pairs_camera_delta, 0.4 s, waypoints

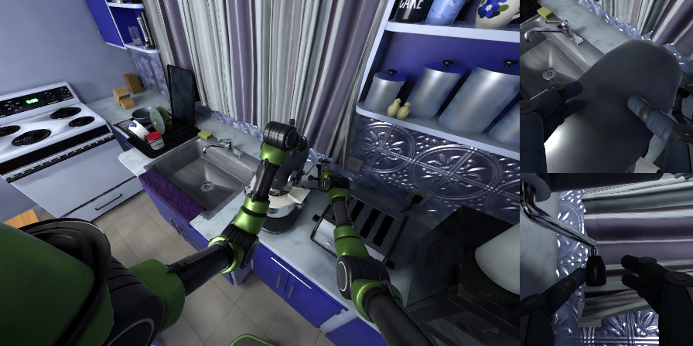R 310 -37 963, 6 -62 78, 6 -78 -62, 38, tips 0 -30 146, 12 25 147, -12 25 147. L 104 -101 775, -11 1 99, 99 4 11, 52, tips 0 33 144, 12 -35 147, -12 -37 146. Base. Head 19 44. Camera 1801, 0 -72 -69

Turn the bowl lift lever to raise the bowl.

R: position x=-9 y=-21 z=-35 rotation rx=+8.9 ry=+3.5 rz=-4.4 grip=-15 thumb thumb_x=+0 thumb_y=+16 thumb_z=-4 index index_x=+0 index_y=+0 index_z=+0 middle middle_x=+0 middle_y=+0 middle_z=+0 | L: position x=+0 y=+5 z=+9 rotation rx=-0.7 ry=-0.3 rz=+0.1 grip=+3 thumb thumb_x=+0 thumb_y=+3 thumb_z=+1 index index_x=+0 index_y=-1 index_z=+0 middle middle_x=+0 middle_y=+2 middle_z=+1
